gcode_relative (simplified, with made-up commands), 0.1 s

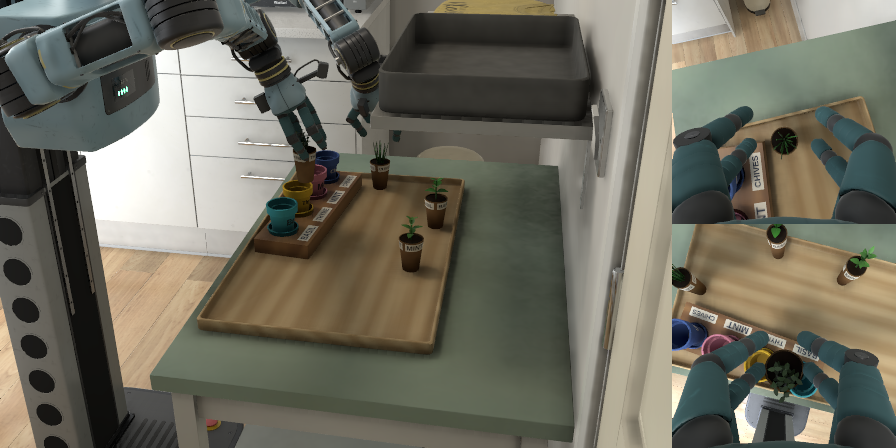R 418 79 191, 41 10 -91, 26 -97 1, 26, tips 19 -22 130, 19 20 129, -19 27 131, -19 -27 131. L 504 327 139, 13 51 -85, 97 -25 0, 59, tips 19 38 131, 19 -37 131, -19 -37 131, -19 37 131. Base. Camera 768 -1251 712, -20 87 -45, 98 22 -2

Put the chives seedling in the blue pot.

T1 G91 G1 X-5.6 Y9.3 Z-4.1 A0.0 B0.0 C0.0 S25.7
T2 G91 G1 X0.0 Y0.0 Z0.0 A0.0 B0.0 C0.0 S59.6
